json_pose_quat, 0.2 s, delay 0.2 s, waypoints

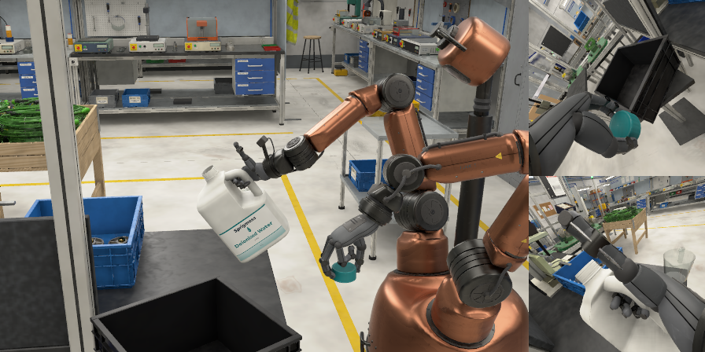R 538 -256 344, 83 25 -50, 18 -96 -19, 8, tips 103 4 29, 17 26 81, 4 24 70, -8 29 54. L 351 260 356, -1 0 -100, -98 -18 1, 40, tips 13 -12 104, 20 -65 105, 5 -65 105, -8 -36 47. Camera 614 1250 897, -11 -94 -33, -99 11 0
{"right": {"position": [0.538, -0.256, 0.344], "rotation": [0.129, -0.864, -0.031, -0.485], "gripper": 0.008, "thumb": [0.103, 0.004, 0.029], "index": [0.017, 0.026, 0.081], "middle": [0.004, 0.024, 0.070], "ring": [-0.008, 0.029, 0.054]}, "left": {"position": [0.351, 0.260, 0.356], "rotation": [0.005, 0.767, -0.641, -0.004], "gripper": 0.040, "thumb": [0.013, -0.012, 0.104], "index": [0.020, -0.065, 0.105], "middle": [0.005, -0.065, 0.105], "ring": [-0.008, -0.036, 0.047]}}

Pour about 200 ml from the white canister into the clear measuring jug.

{"right": {"position": [0.492, -0.327, 0.364], "rotation": [0.143, -0.893, -0.051, -0.423], "gripper": 0.007, "thumb": [0.103, 0.003, 0.028], "index": [0.017, 0.024, 0.080], "ring": [-0.007, 0.029, 0.046]}, "left": {"position": [0.349, 0.261, 0.357], "rotation": [0.004, 0.767, -0.641, -0.003], "gripper": 0.025, "thumb": [0.016, -0.045, 0.094], "index": [0.018, -0.047, 0.101], "middle": [0.005, -0.047, 0.100], "ring": [-0.008, -0.035, 0.048]}}
